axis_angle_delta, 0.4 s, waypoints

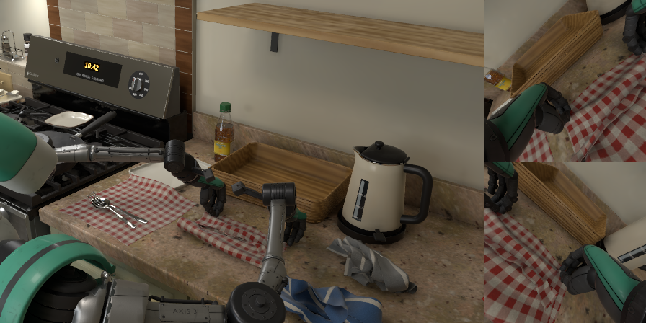R 660 -266 927, 1 6 -100, 98 18 2, 0, tips 17 48 119, 21 60 124, 4 59 123, -13 60 122, -28 62 109. L 674 -55 927, 1 -5 -100, -98 19 -2, 0, tips 16 -47 119, 20 -57 123, 5 -58 123, -13 -58 122, -28 -60 110. Base. Camera -308 -752 1638, 77 48 -42, 54 -84 4

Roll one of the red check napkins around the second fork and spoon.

right position: -0.4 -0.1 0.0; rotation: 0.13 0.99 -0.04 0.1; thumb: 0.1 1.4 -0.6; index: -0.1 -1.5 -0.4; middle: 0.0 -0.4 0.0; ring: 0.0 -0.3 0.0; little: 0.0 -0.3 0.0
left position: -0.3 0.1 0.0; rotation: 0.11 0.99 0.02 0.1; thumb: 0.2 -1.2 -0.5; index: -0.1 1.1 -0.4; middle: 0.0 0.5 -0.1; ring: 0.0 0.3 0.0; little: 0.0 0.3 0.0
